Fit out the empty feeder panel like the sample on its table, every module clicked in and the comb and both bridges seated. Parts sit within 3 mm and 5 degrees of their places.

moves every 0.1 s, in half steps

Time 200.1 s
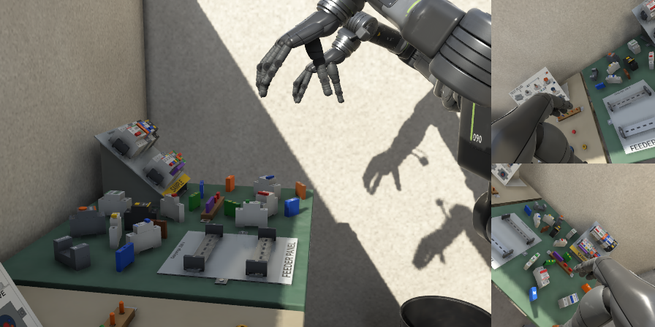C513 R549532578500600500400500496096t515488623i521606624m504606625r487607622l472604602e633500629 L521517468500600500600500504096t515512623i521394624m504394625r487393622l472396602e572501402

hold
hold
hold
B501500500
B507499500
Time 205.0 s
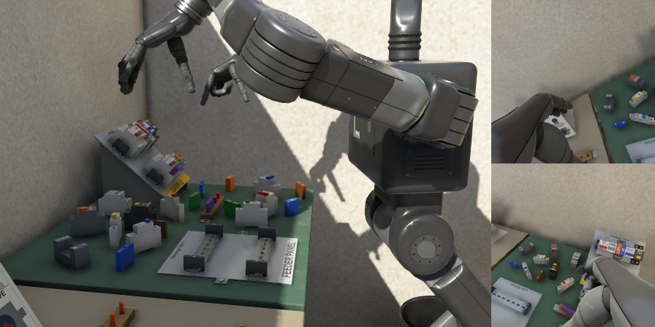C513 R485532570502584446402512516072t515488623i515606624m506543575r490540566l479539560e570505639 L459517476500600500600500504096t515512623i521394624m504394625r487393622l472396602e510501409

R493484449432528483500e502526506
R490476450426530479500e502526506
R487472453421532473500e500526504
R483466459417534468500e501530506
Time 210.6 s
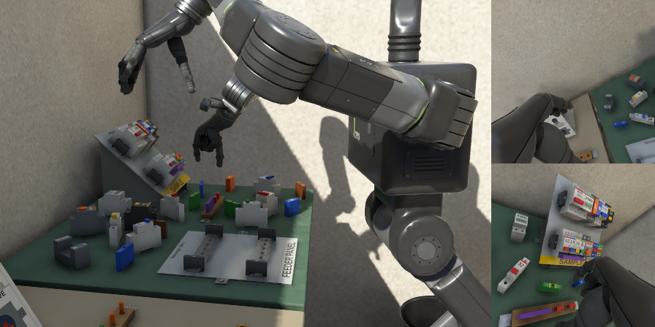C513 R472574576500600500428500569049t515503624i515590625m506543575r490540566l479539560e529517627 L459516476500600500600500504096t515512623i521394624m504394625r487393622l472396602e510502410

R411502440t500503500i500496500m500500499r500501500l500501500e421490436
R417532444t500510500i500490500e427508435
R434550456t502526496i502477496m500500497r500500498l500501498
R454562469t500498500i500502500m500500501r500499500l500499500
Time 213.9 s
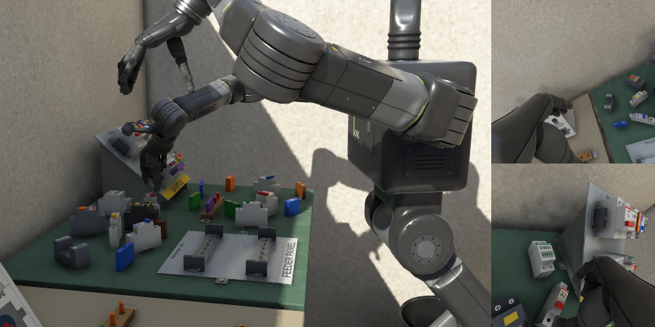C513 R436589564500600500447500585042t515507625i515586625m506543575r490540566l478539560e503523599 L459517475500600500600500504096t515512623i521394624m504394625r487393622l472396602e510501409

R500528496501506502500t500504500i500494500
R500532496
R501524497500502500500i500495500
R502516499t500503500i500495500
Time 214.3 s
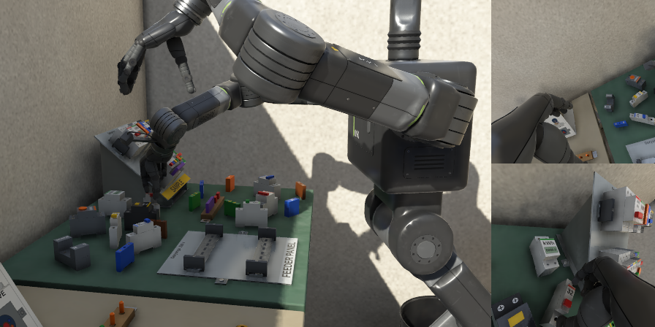C513 R435595564500600500449500586036t515511625i515580625m506543575r490540566l478539560e502526597 L459517475500600500600500504096t515512623i521394624m504394625r487393622l472396602e510501409

R502508499t500503500i500495500
Rt500503500i500495500
Rt500504500i500501500
Rt500504500i500502500
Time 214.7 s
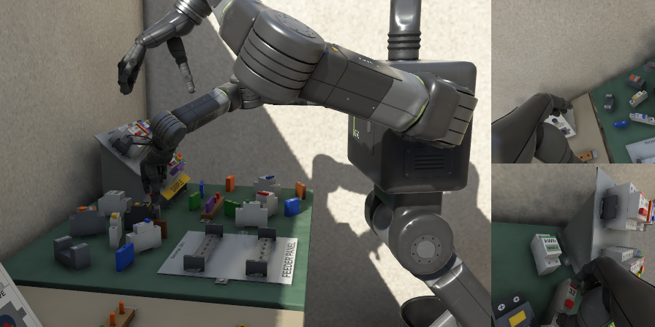C513 R435596564500600500450500586030t515515625i515576625m506543574r490540566l478539560e502527597 L459517475500600500600500504096t515512623i521394624m504394625r487393622l472396602e510501409

Rt500505500
Rt500505500
R503494501t500501500i500499500
R503470501t500505499i500494500m500500499r500500499l501500499
R502442499t500510498i501488499m500500497r500500497l501500497e502468506
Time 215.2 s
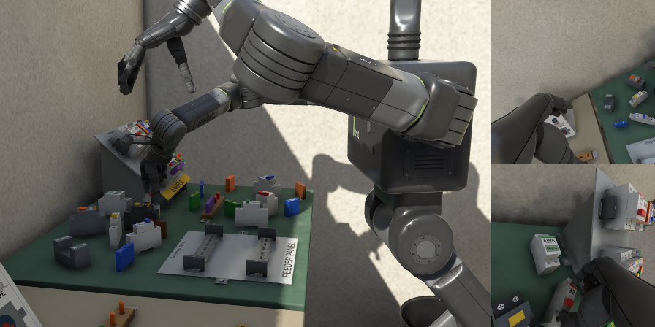C513 R435594564500600500450500586026t515519625i515576625m506543574r490540566l479539560e502526597 L459517475500600500600500504096t515512623i521394624m504394625r487393622l472396602e510501409

R507420491501498502500t501515497i502484497e502458504
R519420479500494500500t501513497i502486497m500500497r500500497l501500497e505460507
R542442452500486500500t500496501i499503501m500500502r500500503l500500502e503472503
R544474451500484500500t499496502i498504502m500500503e499488498
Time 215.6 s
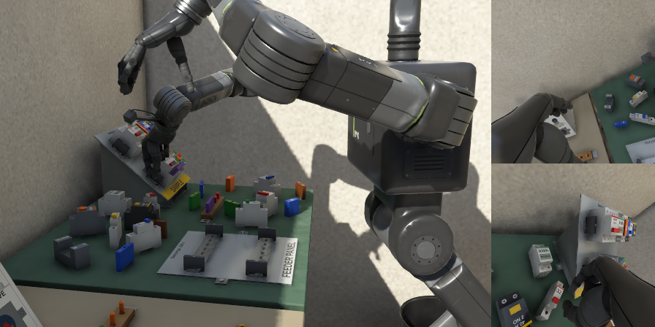C513 R439580559500600500445500584005t516532622i517562623m506543571r490540563l479539557e503518599 L459517475500600500600500504096t515512623i521394624m504394625r487393622l472396602e510501410

R527494471t499497502i498502502e499496498
Rt499502501
Rt500504500i500496500
Rt500505500i501495500
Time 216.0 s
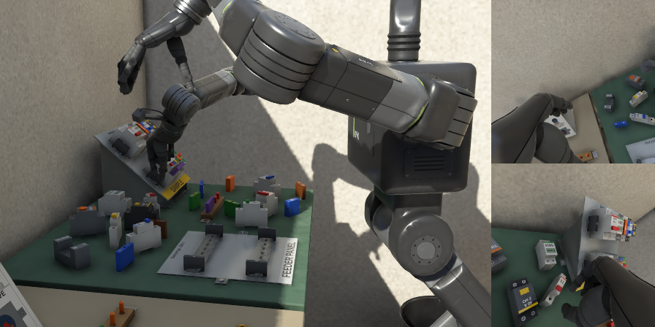C513 R442579556500600500442500582009t515530624i515564625m506543574r490540566l479539559e503518599 L459517475500600500600500504096t515512623i521394624m504394625r487393622l472396602e510501410

Ri501495500
Rt500503500i501495500
Rt500503500i500495500
Rt500503500i500495500
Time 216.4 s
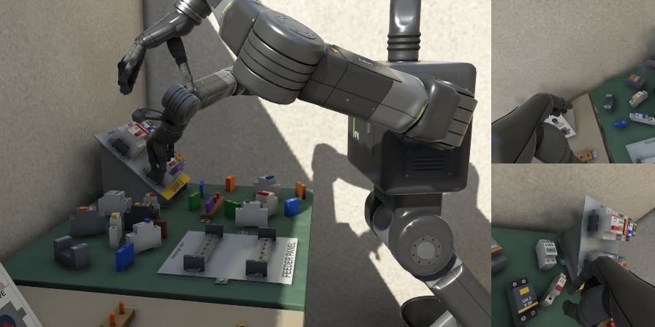C513 R442579556500600500442500582001t515534624i516558626m506543574r490540566l479539559e503518599 L459517475500600500600500504096t515512623i521394624m504394625r487393622l472396602e510502410

Rt500504500i500495500
Rt500504500i501495500
Rt499502500
R496504506500502500500t500493500i499509499
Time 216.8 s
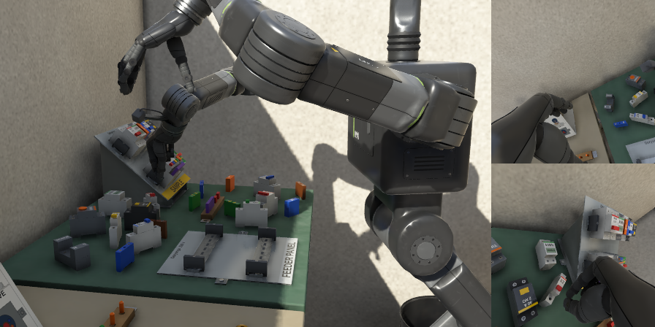C513 R442579556500600500442500582000t515538624i517553626m506543574r490540566l479539559e503518599 L459517475500600500600500504096t515512623i521394624m504394625r487393622l472396602e510501410

R487512516500506500500t500487500i498515499
R479524526500508500500t500483500i498520499
R475530532500510500500t500482500i499520500
R476532530500510500500t500482500i500519500
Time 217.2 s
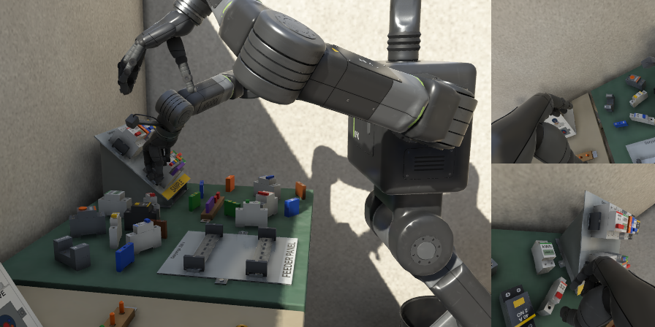C513 R438584561500600500447500585022t515521624i515573625m506543574r490540566l479539559e502521598 L459517475500600500600500504096t515512623i521394624m504394625r487393622l472396602e510502410

R483530520t500487500
R491524510501504502500i500507500
hold
hold
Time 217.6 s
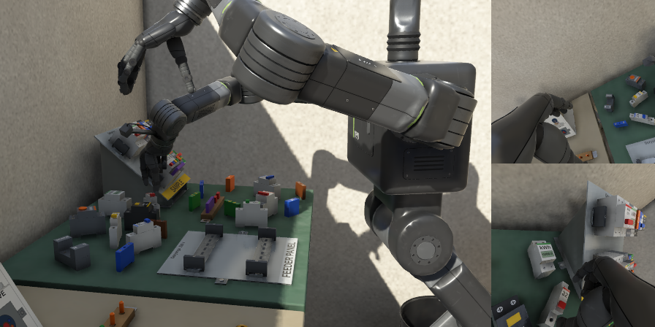C513 R435589564500600500450500587041t515509624i515585625m506543574r490540566l479539559e502524598 L459517476500600500600500504096t515512623i521394624m504394625r487393622l472396602e510501410

hold
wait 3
R504496500
hold
hold
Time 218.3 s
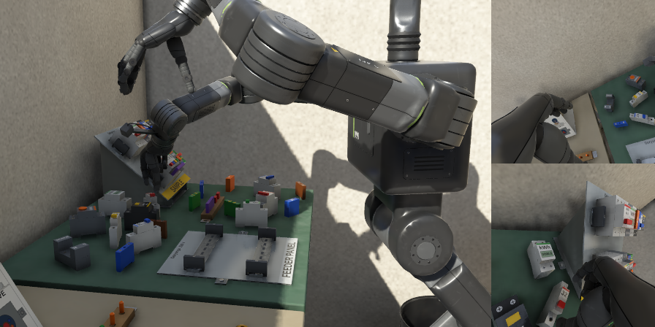C513 R436589564500600500450500586041t515508624i515586625m506543574r490540566l479539559e502523598 L459517475500600500600500504096t515512623i521394624m504394625r487393622l472396602e510501410

R502500499t500502500i500499500
R500512500t500507500i500494500
R500526500t500506500
R500528500501500497500i500495500
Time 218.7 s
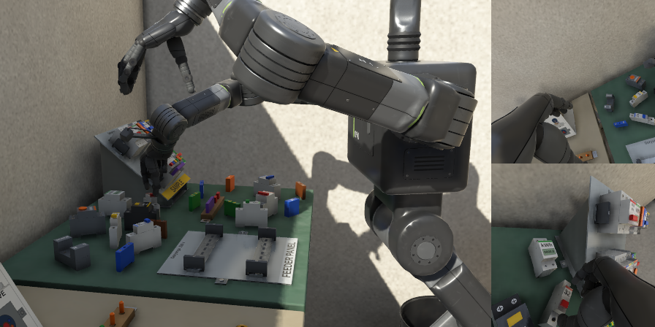C513 R435593564500600500450500586033t515514624i515580625m506543574r490540566l479539559e502525598 L459517475500600500600500504096t515512623i521394624m504394625r487393622l472396602e510501410

R502524499t500503500i500495500
R504516498500500500500t500503500i500495500
R503508501t500503500i500495500e499500498
R503502501t500504500i500501500
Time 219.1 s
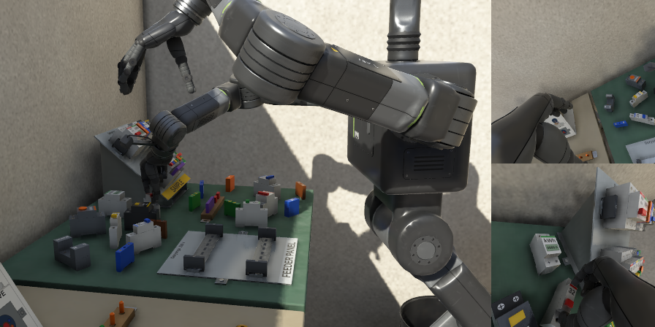C513 R435596564501600500450500586028t515517624i515575625m506543574r490540566l479539559e501527597 L459517476500600500600500504096t515512623i521394624m504394625r487393622l472396602e510501410

R502498499t500504500
Rt500503500i500497500
Rt501507499i501490499m500500498r500501498l500501498
Rt501512498i501484498m500500497r500500497l501500497
R502492499t501513497m500500497l501500497
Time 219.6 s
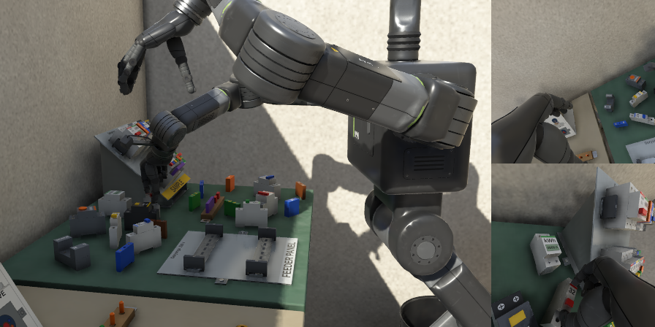C513 R435596564501600500450500586025t515519624i515574625m506543572r490540564l479539557e501527597 L459517475500600500600500504096t515512623i521394624m504394625r487393622l472396602e510501410

R502466499t501515497i502485497m500500497r500500497l501500497
R503436497500498500500i502485497m500500497r500500497
R513418486500494500500m500500497r500500497l500500498
R530420468500490500500m500500497r500500497l500500498e504458505
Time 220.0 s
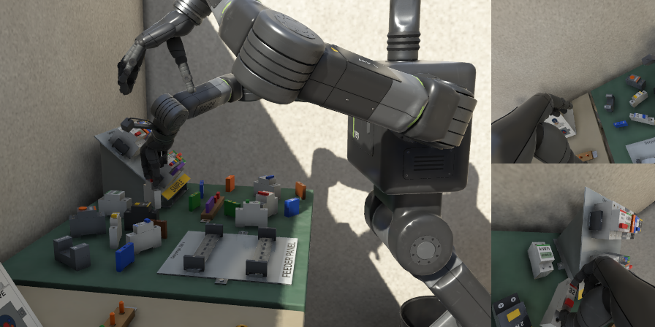C513 R437584562500600500447500585024t515519624i515574625m506543568r491540561l479539554e502522598 L459517476500600500600500504096t515512623i521394624m504394625r487393622l472396602e510501410

R556448437500482500500e503468501
R578478413500474500500m500500497r499501497l500501498e496486491
R587496398500470500500e490498481
R590498394500468500500m500500497e485496469
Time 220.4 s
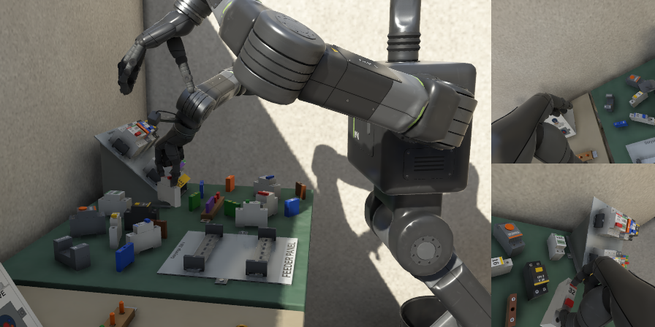C513 R453579544500600500432500574024t515519624i515574625m506544565r490541558l479540552e502518597 L459517475500600500600500504096t515512623i521394624m504394625r487393622l472396602e510502410

R591500396499468498500m500501498r500501499l500501499e481498460
R589502397499468498500e478496448
R589504397499468498500e476500438
R589502397500468500500r500501499l500501499e477478425
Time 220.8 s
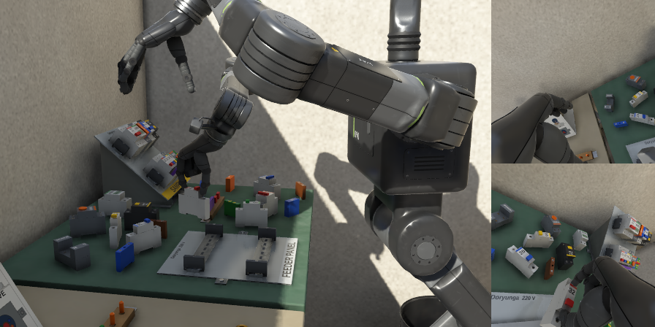C513 R471580522500600500417500556025t515519624i515574625m506544563r490541557l478541551e497517587 L459517475500600500600500504096t515512623i521394624m504394625r487393622l472396602e510501410

R591504398500468500500e479478414
R591502398500468500500e483472403
R591504396499468498500e489474392
R590504399499470498500e494486389
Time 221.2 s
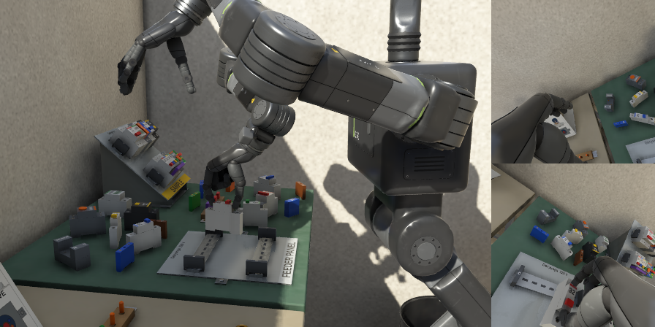C513 R490582500500600501406500535025t515519624i515574625m506544563r490542556l478542551e493511566 L459517475500600500600500504096t515512623i521394624m504394625r487393622l472396602e510502410

R587504402499470498500
R585506408499470498500e498540409
R564516430498478501500e500572433
R542526456498486501500e502584458
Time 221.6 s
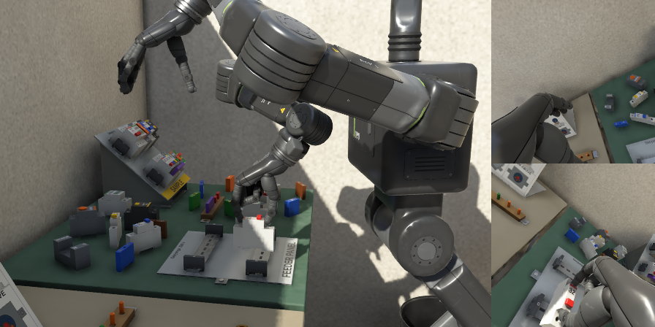C513 R505584483500600501402500518025t515519624i515574625m506544563r490542556l478542551e493518547 L459516475500600500600500504096t515512623i521394624m504394625r487393622l472396602e510501410

R520520481e501556482
R507506495499496498500
hold
hold
